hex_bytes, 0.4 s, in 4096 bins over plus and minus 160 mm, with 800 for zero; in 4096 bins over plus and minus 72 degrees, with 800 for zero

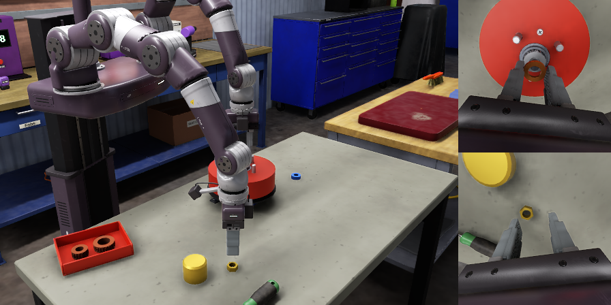R 4 604 855, -1 100 2, -1 -2 100, 44. L 34 505 1189, 0 100 -1, 100 0 3, 34. Base. Camera 668, 0 40 92, 100 1 0

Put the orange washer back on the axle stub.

81575484B8057FB7FD882800800800800800800FEA800800800
